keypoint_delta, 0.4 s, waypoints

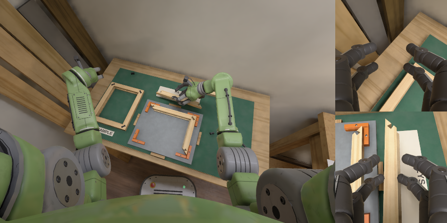R 54 666 446, -64 73 25, 36 0 93, 33, tips 18 -24 147, 18 24 147, -18 17 147, -18 -19 148. L -393 607 533, -26 68 69, 94 0 35, 44, tips 18 30 146, 18 -30 147, -18 -30 147, -18 30 147. Base. Head 3 62. Camera 751, 0 88 47, 100 0 0

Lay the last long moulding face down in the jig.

R444488354501498500495499492i500500500m500489496r500509497 L500499499495501498504501502t500500500i500500500m500500500r500500500 B500500500
